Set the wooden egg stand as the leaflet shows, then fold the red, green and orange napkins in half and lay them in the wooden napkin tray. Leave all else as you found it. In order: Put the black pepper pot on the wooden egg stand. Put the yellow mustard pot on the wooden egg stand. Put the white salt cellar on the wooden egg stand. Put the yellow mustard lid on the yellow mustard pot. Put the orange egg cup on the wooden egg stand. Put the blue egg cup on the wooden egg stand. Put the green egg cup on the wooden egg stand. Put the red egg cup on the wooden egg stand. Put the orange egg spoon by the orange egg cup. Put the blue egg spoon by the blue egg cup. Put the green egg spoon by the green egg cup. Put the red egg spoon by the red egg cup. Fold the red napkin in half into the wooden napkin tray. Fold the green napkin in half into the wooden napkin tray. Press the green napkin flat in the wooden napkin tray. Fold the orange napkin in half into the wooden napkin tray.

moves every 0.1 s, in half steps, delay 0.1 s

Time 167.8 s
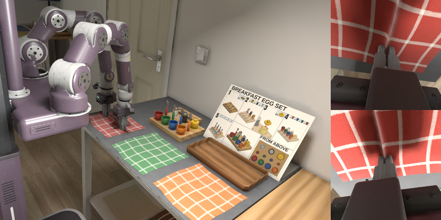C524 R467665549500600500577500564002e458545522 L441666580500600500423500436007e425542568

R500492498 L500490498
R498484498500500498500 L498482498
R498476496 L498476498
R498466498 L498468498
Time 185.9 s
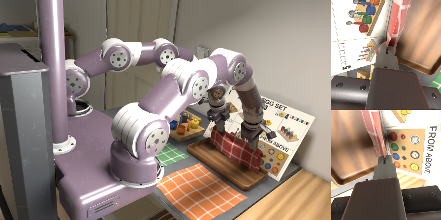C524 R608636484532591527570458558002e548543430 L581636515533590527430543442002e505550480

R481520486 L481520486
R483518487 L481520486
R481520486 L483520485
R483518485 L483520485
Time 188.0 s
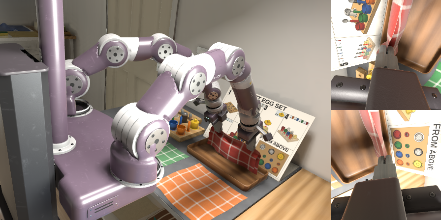C524 R605634482535589529569455557002e546539429 L578635513535589529432546443002e503546478

R513464513504500496500 L513464511504500496500
R517466515503500494500 L515468513506500496500
R519468516505500492500 L517468517505500494500
R520474518507500491500 L520472518505500492500
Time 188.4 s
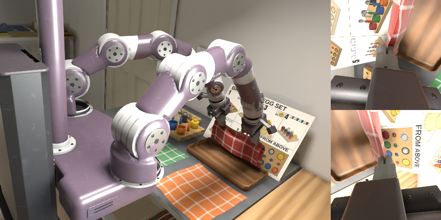C524 R608627485538587531567451555002e545537428 L582628516538587532433550445002e502544478

R522478520507500491500 L522478520507500491500
R526490520505500494500 L524492522507500493500
R526502520505500494500 L526502522505500494500
R519516516 L520514518503500494500
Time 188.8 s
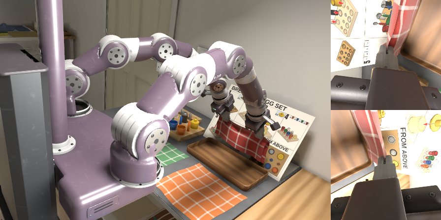C524 R614624489542584535564445553002e546539429 L587625520542583535436555447002e503546479

R511524511504500496500 L511524511504500496500
R502526504 L502526504
R498522500 L498524500
R498516498 L498518498
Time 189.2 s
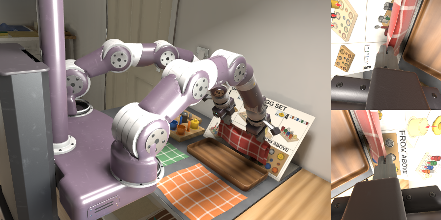C524 R616629491544582537563443552002e548544430 L590630523544582537437557448002e505552480

R498512498 L496512498
L496504500
L496500500
hold
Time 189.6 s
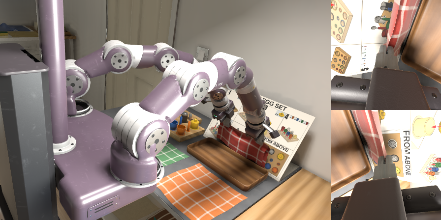C524 R616632491544582537563442552002e549546431 L590632523544582537437558448002e506554480

hold
hold
hold
R496502498 L496502498
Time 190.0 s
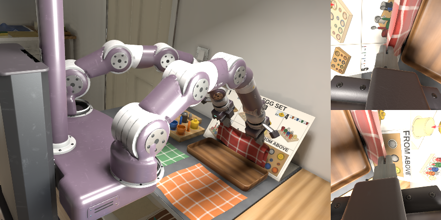C524 R616632491544582537563442552002e549546431 L590632523544582537437558448002e506554480

R494508495 L492508495
R487516491 L487516491
R485518487 L485518489
R481516486 L481518486
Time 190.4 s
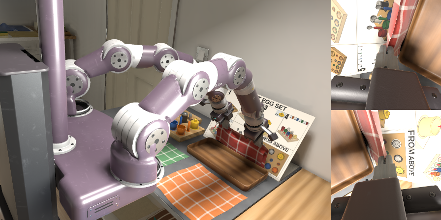C524 R615635490544582537563442552002e548547431 L588635522544582537437558448002e505554480

R479514484 L478514482
R476512482 L476512482
R476512482 L476512482
R477512484498500500500 L476512482
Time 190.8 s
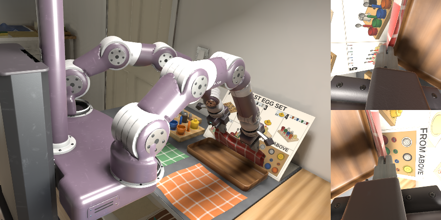C524 R611638487544582537563442552002e547546430 L584639518544582537437558448002e504553479

R477512484 L476514482498500502500
R476514482498500502500 L476516482
R479516484 L477516484498500502500
R479518484498500502500 L479516484
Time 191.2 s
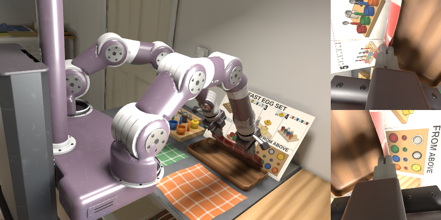C524 R607641483544582536563443553002e545546428 L580642515544582536437557448002e503552477

R479518486 L481518484
R481520486498500502500 L481520486498500502500
R481522486498500502500 L481522488496500502500
R483524487496500502500 L483524487496500504500
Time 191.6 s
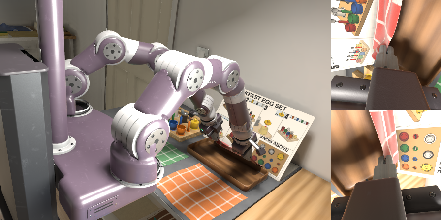C524 R603646480542583535564445553002e544548427 L576646512543583535436555447002e501553476

R483522489496500502500 L485524487
R485524489498500504500 L485524489498500502500
R485524489498500504500 L485524489496500502500
R485524487496500504500 L483526489494500504500
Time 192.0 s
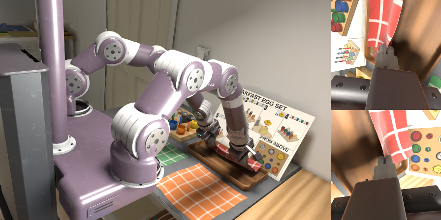C524 R600652478540585534566448554002e543551427 L574652509541585534435553446002e501556475

R483522487496500504500 L483524487495500506500
R479520484495500506500 L479520486495500506500
R476516482493500509500 L476516482495500508500
R474512480493500509500 L474512480493500509500
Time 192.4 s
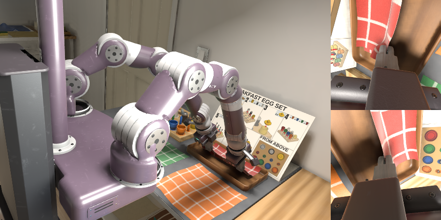C524 R597657475536588531568453556002e544552427 L570657506537588530432547444002e502557475

R474508480493500509500 L474508480493500509500
R474504482493500507500 L476504482495500506500
R479502484494500504500 L479502484497500506500
R483500489 L483500487496500504500
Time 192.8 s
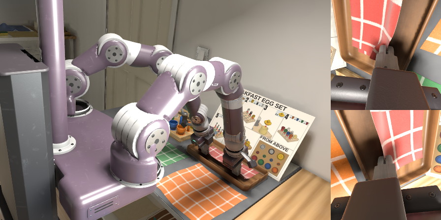C524 R592659471531591526570459558002e546550429 L566659503532591526430541442002e503555475

R487500493498500502500 L487500491
R494498497
hold
hold
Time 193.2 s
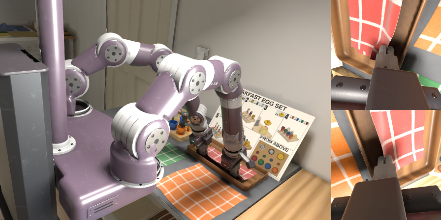C524 R591659470530592525571461559002e545549429 L564659501530592525429539441002e503554474

hold
R498498498500500500512 L496498498500500500512
hold
L498498500
R496498500
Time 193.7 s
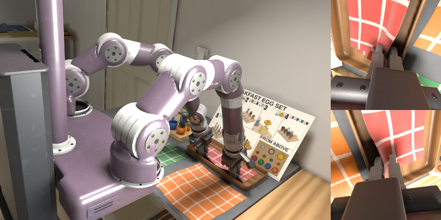C524 R591659470530592525571461559014e546548429 L564660501530592525429539441014e503554474

hold
hold
R496496498 L496496498
R494494497 L494494497
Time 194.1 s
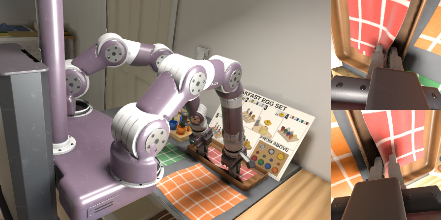C524 R590659470530592525571461559014e546548429 L564659501530592525429539441014e503554474

R492490495502500498500 L492490495
R489484493 L489484491502500498500
R485482491 L487482489
R485482489 L487482489
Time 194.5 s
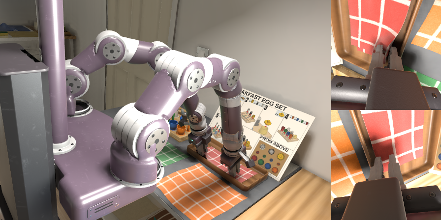C524 R589657469531592526570460559014e544547427 L562657500531591526429540442014e502552474

R485482489 L485482489
R485482489 L485482489
R485484491 L485484489
R485484489 L485484489
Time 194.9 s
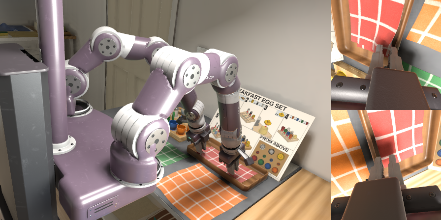C524 R586653466531592526570460559014e541544425 L560654498531591526430541442014e499548472

R479484486498500502503 L479484486498500502503
R470484482495500506500 L470484482495500506500
R456482474489500513508 L456482474489500513508
R435478463484500519500 L437478463484500519500
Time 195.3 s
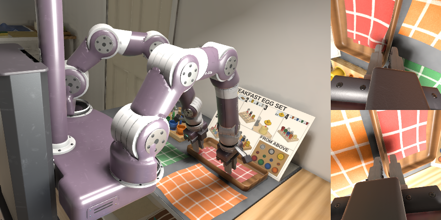C524 R581650463528593523572464560025e539539424 L555650494528593523428537441025e497543471

R419478467482500522508 L421478465482500522508
R408482482482500522500 L412480481484500521500
R408488506485500517505 L410488506485500517505
R414496529489500511500 L414498529489500513500
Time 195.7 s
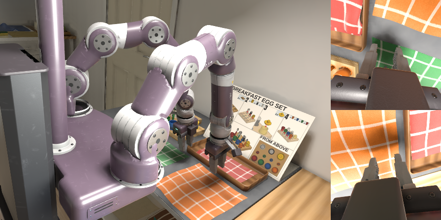C524 R565646457514598512576482563038e536529426 L538646489514598512424519437038e495532471

R419504543493500509506 L420504545493500509506
R420508549495500508500 L422504551495500508500
R422506551495500508505 L422504551495498508505
R420506549495500508500 L422504551495498508500
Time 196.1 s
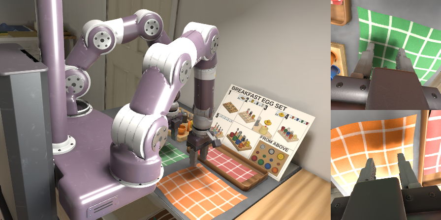C524 R548647467509599506577489563049e528529434 L521647498508599506423511437049e489528480

R420506549495498508505 L422506551495500506505
R422506551497498506500 L422506549497500506500
R422508551497500506505 L422506551497500508505
R424510551495500508500 L424506551495500508500
